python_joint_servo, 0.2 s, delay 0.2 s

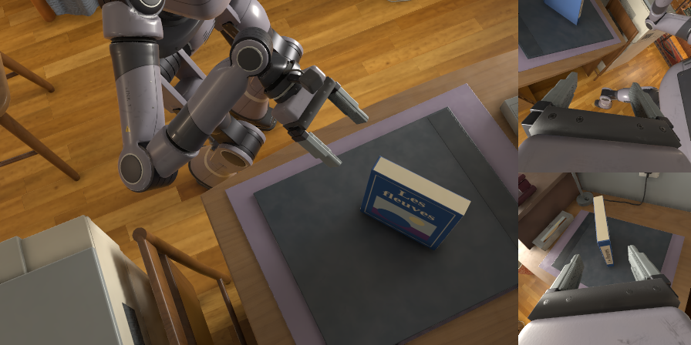R joints 29 52 -9 134 -146 96 43, 471 -342 1001, 80 -13 -59, -16 -99 0, 82. L joints 56 30 -40 102 -78 82 -17, 417 39 991, -15 -81 -57, -95 -5 31, 94. Torso joints 313. Camera 554 -752 1783, -22 35 -91, 92 39 -8
right.servo_j([0.514, 0.905, -0.157, 2.343, -2.543, 1.676, 0.759])
right.gripper.move(0.082)
left.servo_j([0.981, 0.519, -0.700, 1.778, -1.357, 1.431, -0.304])
left.gripper.move(0.094)
torso.move(0.313)

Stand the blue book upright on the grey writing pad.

finish()
